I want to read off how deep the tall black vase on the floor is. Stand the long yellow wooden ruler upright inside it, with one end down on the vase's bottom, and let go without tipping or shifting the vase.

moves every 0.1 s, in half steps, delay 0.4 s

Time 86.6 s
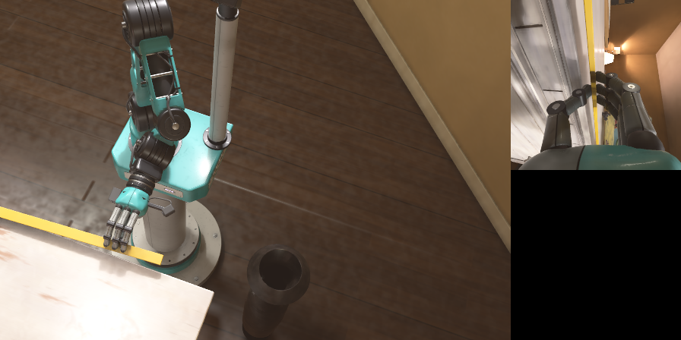C560 R451795367472517406496401484000t500490620i519505622m500504622r481504622

R511434513494498509500
R516416517492498508500
R522404518491500504500
R530400518490504497500i500481490r500487493
R537402518490506489500
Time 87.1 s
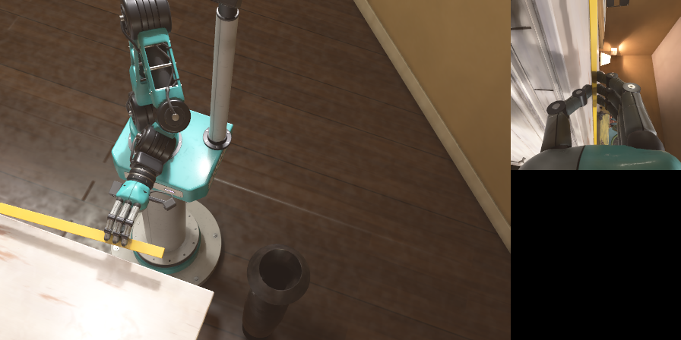C560 R453786368473513405499401487000t500489620i519506622m500504622r481503622

R541410517491508479500
R543422516491508471500t500525485i500479489
R542432513490504468500
R537440510488502468500
R533444507486500467500
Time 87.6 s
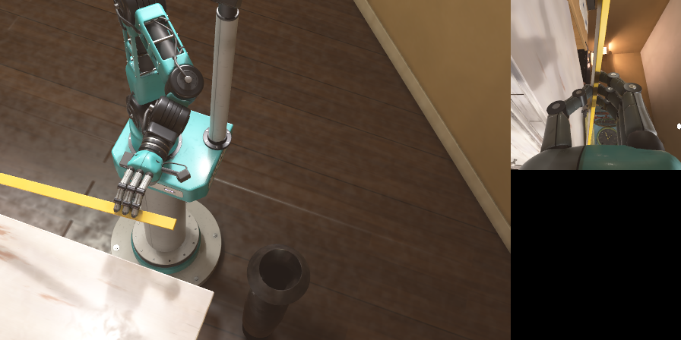C560 R461759373470507405491400496000t500490620i519507623m500504622r481501621

R532448504488500468500
R530452504488498466500
R528456503488496466500i500478488
R524458504490494466500
R524460504492494469500
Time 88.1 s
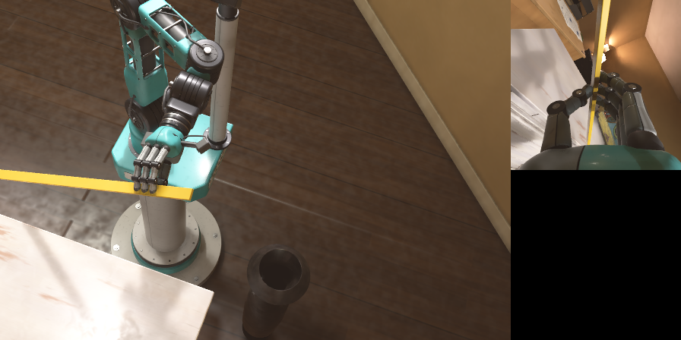C560 R471742376470506405460409507000t500490620i519507623m500504622r481501621

R521464506494492467500
R523468506494490467500
R525468509494488467500
R531472508496484468500
R535472509498482470500
